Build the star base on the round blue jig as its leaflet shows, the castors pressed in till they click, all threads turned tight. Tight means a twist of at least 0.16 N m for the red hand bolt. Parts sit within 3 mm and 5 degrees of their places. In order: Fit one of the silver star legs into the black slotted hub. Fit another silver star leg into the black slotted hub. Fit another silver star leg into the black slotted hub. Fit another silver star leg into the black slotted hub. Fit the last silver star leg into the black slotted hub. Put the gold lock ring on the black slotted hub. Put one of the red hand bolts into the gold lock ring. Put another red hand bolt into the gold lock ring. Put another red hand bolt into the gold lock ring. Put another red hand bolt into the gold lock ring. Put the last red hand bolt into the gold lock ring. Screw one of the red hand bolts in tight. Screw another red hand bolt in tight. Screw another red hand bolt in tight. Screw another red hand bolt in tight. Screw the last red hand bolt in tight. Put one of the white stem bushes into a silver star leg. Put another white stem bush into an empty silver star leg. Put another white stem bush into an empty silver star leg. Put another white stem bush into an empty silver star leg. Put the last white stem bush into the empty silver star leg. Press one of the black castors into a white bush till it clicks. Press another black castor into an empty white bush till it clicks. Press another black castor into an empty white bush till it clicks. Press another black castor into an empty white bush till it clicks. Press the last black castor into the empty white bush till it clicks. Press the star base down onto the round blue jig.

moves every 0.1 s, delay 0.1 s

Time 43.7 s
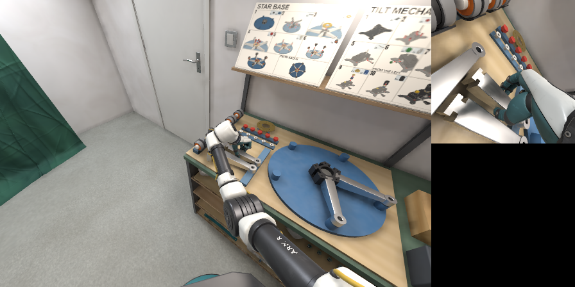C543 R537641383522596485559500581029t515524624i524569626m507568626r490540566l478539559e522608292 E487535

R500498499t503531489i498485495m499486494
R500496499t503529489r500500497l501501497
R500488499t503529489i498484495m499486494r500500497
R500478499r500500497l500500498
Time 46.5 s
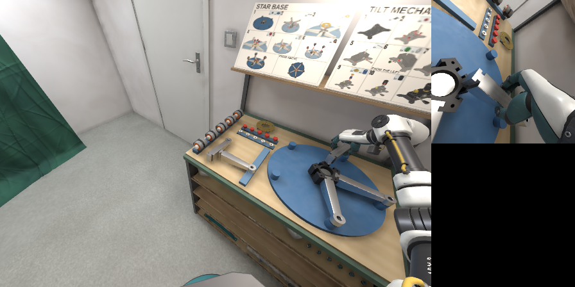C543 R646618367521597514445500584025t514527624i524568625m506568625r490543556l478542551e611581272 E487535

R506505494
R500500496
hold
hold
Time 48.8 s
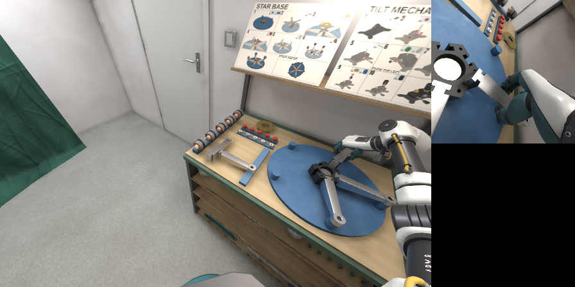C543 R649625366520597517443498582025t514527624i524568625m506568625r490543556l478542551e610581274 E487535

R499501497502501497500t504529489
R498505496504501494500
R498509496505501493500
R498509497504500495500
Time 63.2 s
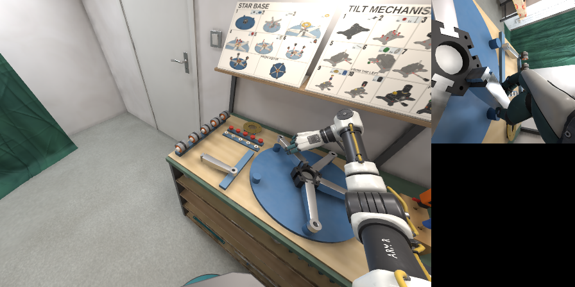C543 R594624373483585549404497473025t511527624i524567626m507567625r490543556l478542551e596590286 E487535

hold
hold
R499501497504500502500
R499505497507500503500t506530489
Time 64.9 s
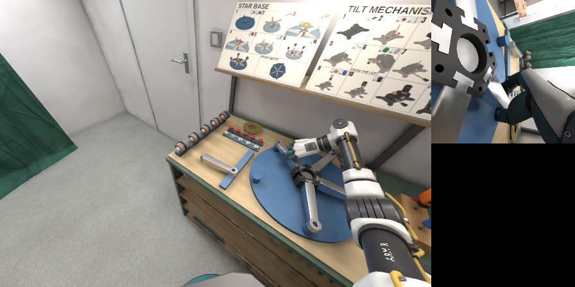C543 R593633373481583553404496473025t511527624i524567625m507567625r490543556l478542551e596593284 E487535

R500498499501501500500
hold
hold
R499498498
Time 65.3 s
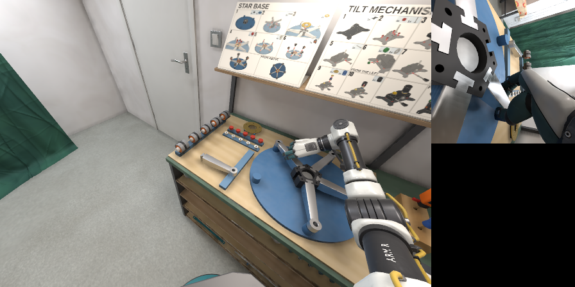C543 R594633374482583554404496474025t511527624i524567625m507567625r490543556l478542551e597593283 E487535

hold
Rt507531488m499486494
R499499498t504516496i498491498m499493498
Rt499500500i500499500m500499500
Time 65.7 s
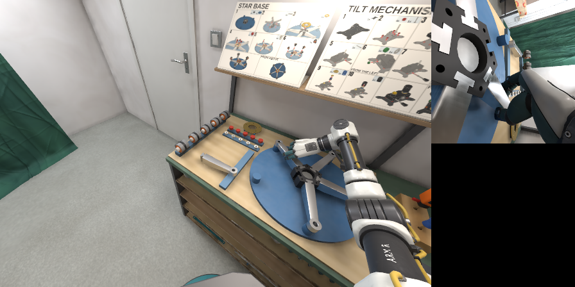C543 R594633373482582554404496474025t512527624i524567625m507567625r490543556l478542551e597593283 E487535

Rt500498500i500502500m500502500
R499499499t500497500i500504500m500504500
Rt502493500i500508500m500509500r500499502l500499501
Rt503493500m500507500r500498506l501498505
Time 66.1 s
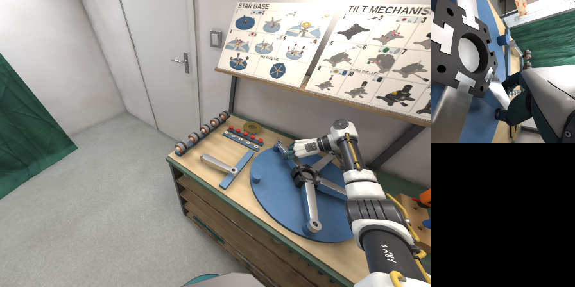C543 R594633373482583554404496474032t511523624i524570626m507570625r490543556l478542551e597593283 E487535

Rt503496500i500503500m500503500r500498506l500499503
Rt502500500m500499500r500497504l501499505
R499492498t501502500i499498500m500498500r500500504l501499504
R499484498t501502500
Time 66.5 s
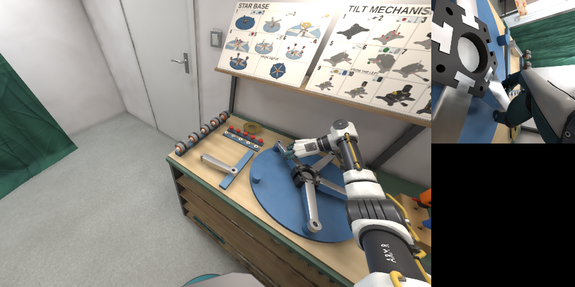C543 R594633373482582554404496474041t514519624i524575626m507575625r490539562l478540556e597593283 E487535

R498473498499501500500r500501503l500500502
R495465498
R486469496496505499500l500500501
R473485493492510498500
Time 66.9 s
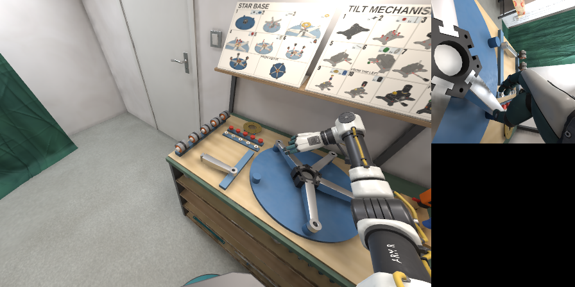C543 R593623373483583553403496475039t515520624i523573626m507574625r490540566l478540559e599591282 E487535

R462500491489513498500
R459504491489515498500
R459503491488516499500
R461502490488515500500
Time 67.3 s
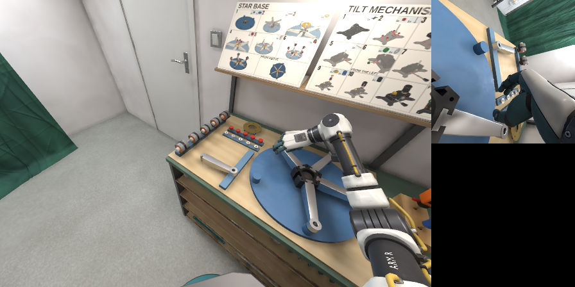C543 R579623370495591542400497495038t515520624i523573626m507574625r490540566l478539559e599596278 E487535

R462501489488515500500
R463500489488515501500
R464500488488516502500
R465501488488516502500
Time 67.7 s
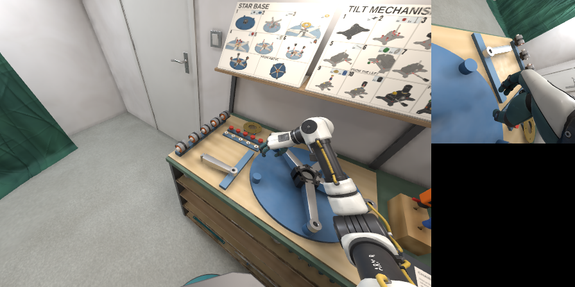C543 R564624366502597526401497517038t515520624i523573626m507574625r490540566l478539559e593604278 E487535

R466501487488515502500
R467500487489515503500
R468500487489515504500
R469501486489516505500
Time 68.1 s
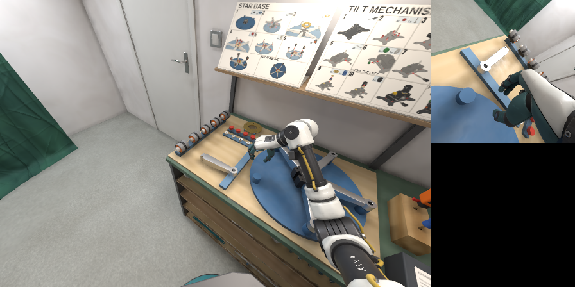C543 R550625360502600510408498538038t515520624i523573626m507574625r490540566l478539559e583611279 E487535

R471501485489515505500
R472501485489515506500
R472502484490515507500
R472502483490515507500
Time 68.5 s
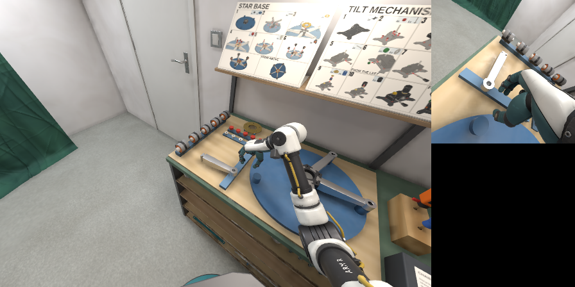C543 R538626354494600494418499558038t515520624i523573626m507574625r490540566l478539559e575617278 E487535

R473501482491515507500
R474501482491515508500
R476502482492516508500
R476502481492516509500
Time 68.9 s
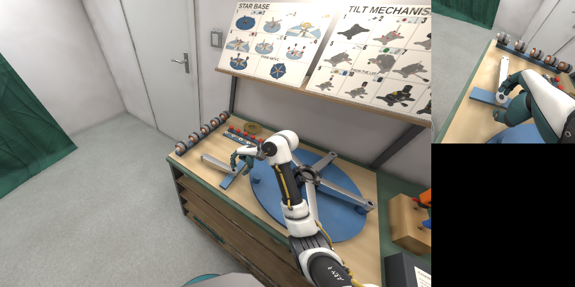C543 R527627347481597484433499574038t515520624i523573626m507574625r490540566l478539559e568623273 E487535

R477502480492515509500
R478504479493515510500
R480504481494514509500
R484504483495511508500
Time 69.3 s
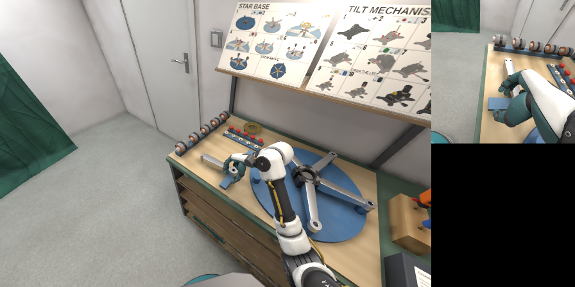C543 R518629339464591480451500587038t515520624i523573626m507574625r490540566l478539559e562629265 E487535

R489502489497507505500
R495500495499503502500
hold
R499498499500500500500
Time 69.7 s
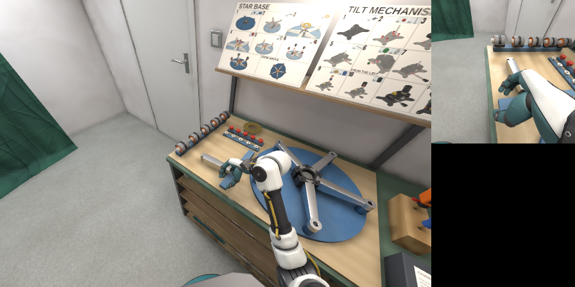C543 R514630336457588480459500591038t515520624i523573626m507574625r490540566l478539559e558633258 E487535

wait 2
B502503497
B504509490
B508516483
B512523476
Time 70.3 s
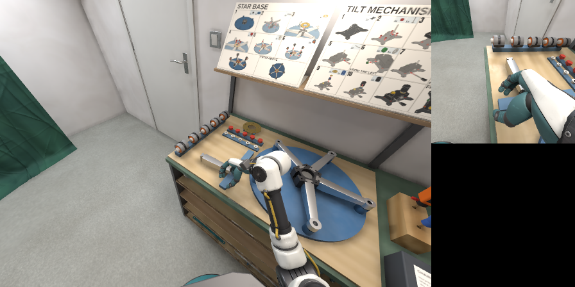C542 R513630336457588480459500591038t515520624i523573626m507574625r490540566l478539559e556633258 E487535

B516529469
B519535462
B521539457
B525545450
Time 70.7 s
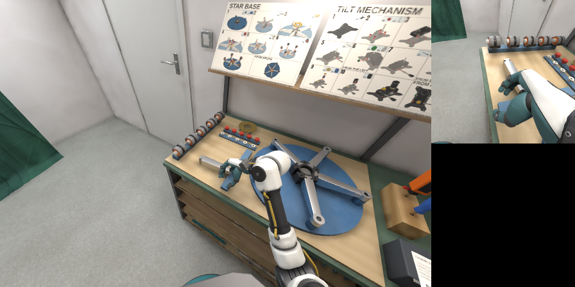C542 R513630336457588480459500591038t515520624i523573626m507574625r490540566l478539559e556633258 E487535

B528549445
B530554441
B532557437
B534560434
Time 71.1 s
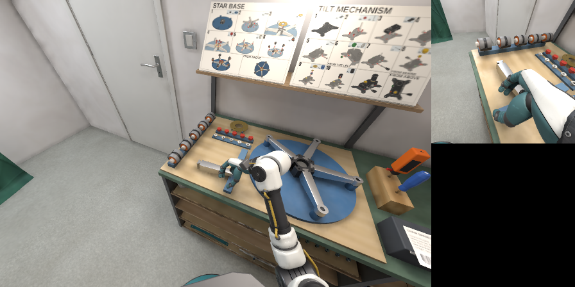C542 R513630336457588480459500591038t515520624i523573626m507574625r490540566l478539559e557633259 E487535

B536562431
B537564429
B538565427
B538565427
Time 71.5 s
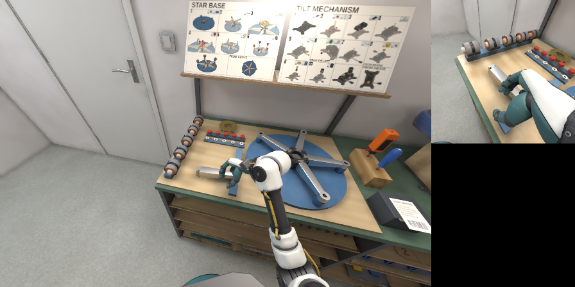C542 R514630336457588480459500591038t515520624i523573626m507574625r490540566l478539559e557633259 E487535

B538565427
B537564428
B536563430
B535561432
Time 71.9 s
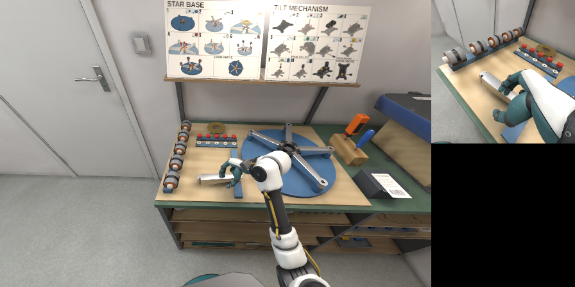C542 R514630336457588480459500591038t515520624i523573626m507574625r490540566l478539559e558633259 E487535

B534559435
B532555439
B529552443
B526547448
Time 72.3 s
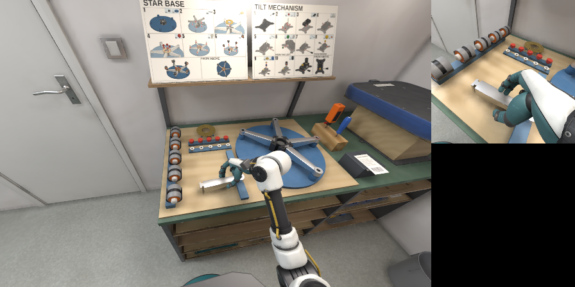C542 R514630336457588480459500591038t515520624i523573626m507574625r490540566l478539559e559633258 E487535

B523542454
B520537459
B517531466
B513525472
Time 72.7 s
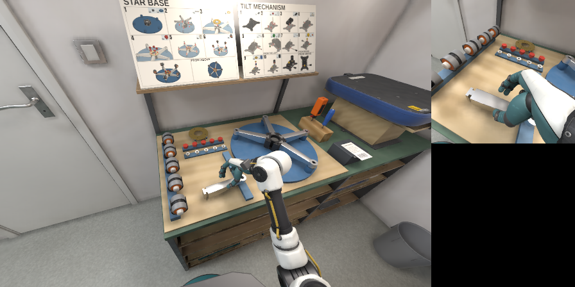C543 R514630335457588480459500591038t515520624i523573626m507574625r490540566l478539559e559633258 E487535

B510519479
B506513486
B503506494
hold
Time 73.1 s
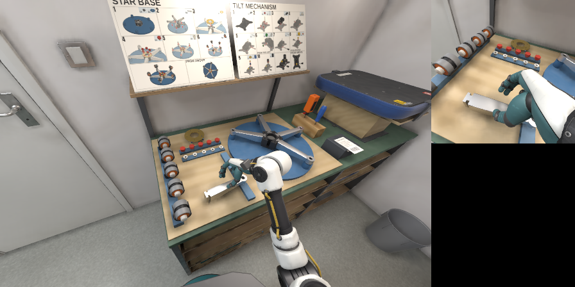C543 R514630335457588480459500591038t515520624i523573626m507574625r490540566l478539559e559633258 E487535

hold
hold
hold
hold
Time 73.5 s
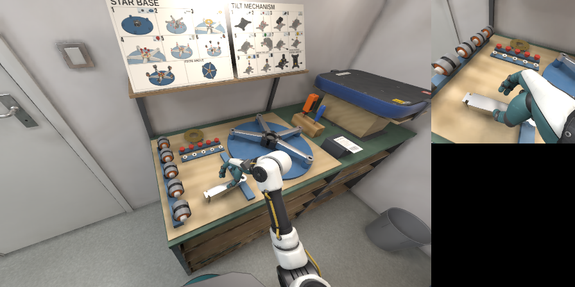C543 R514630335457588480459500591038t515520624i523573626m507574625r490540566l478539559e558633258 E487535

hold
hold
R498499498501498500500
R497500496501495500500
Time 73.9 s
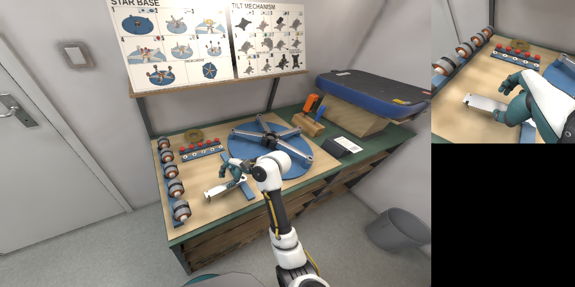C543 R514630335457588480459500591038t515520624i523573626m507574625r490540566l478539559e558633258 E487535

R497502495501494500500
R498504496501495500500
R498503497
hold
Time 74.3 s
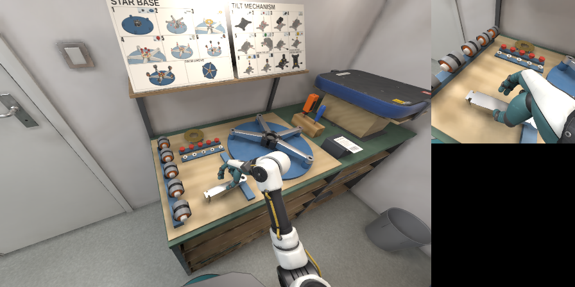C543 R513631334458588479453499588038t515520624i523573626m507574625r490540566l478539559e558633258 E487535

hold
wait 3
R500500500
hold
hold
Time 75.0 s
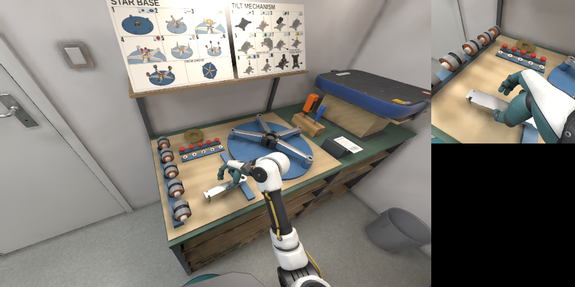C543 R513632334458588478452499588038t515520624i523573626m507574625r490540566l478539559e558633257 E487535

R499498499
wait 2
R499504498500499499500
R499509497
R499514497
R499514498
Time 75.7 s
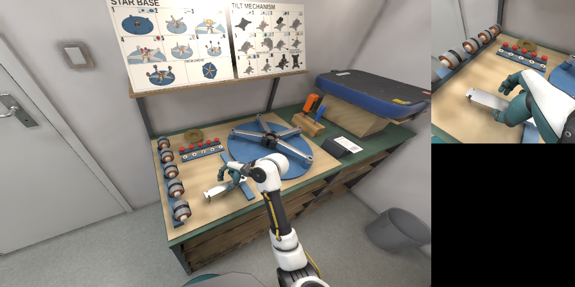C543 R513634334459589478451499587038t515520624i523573626m507574625r490540566l478539559e558633257 E487535

R499513499
R499511499499500500500
hold
R499501499
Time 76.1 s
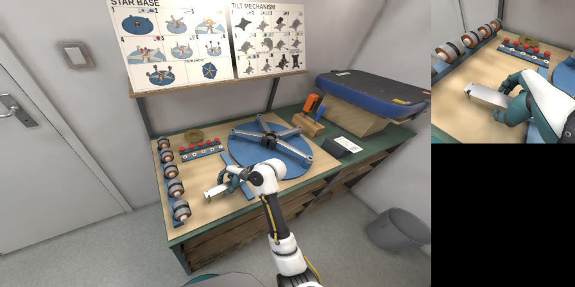C543 R513640334459589477451500587038t515520624i523573626m507574625r490540566l478539559e557634254 E487535

hold
Rt500504500i500494500m500495500
hold
Rt500504500i500493500m500495500
Rt500504500i500499499m500495500
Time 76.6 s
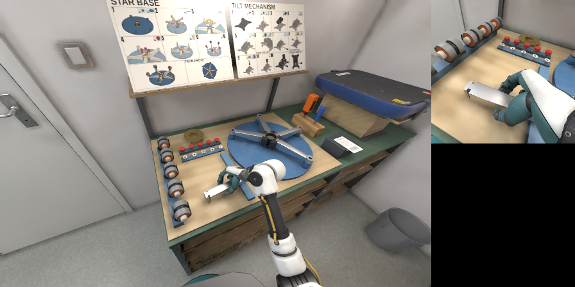C543 R513641334459588477451500587032t515523624i524570626m507570625r490540566l478539559e557634254 E487535

Rt500499500m500495500
Rt500499500i500498500m500499500
Rt501512498i499491499m499495498r500500499l501500499
Rt502525493i499486496m499490495r500500497l501500497
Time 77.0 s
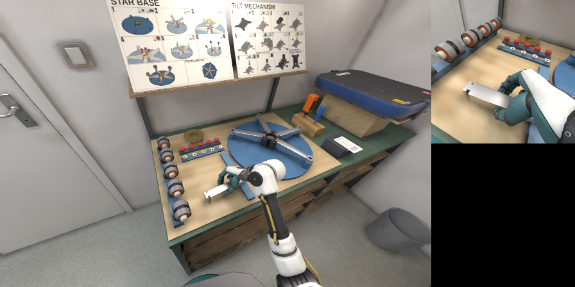C543 R513641334459588477451500587030t515522624i524568625m507567626r490540566l478539559e557634254 E487535

Rt503532489i498483495m499486494
Rr500500497l501500497
R500493499t503531489i498483495r500500497
R499483499m500486494l500500498
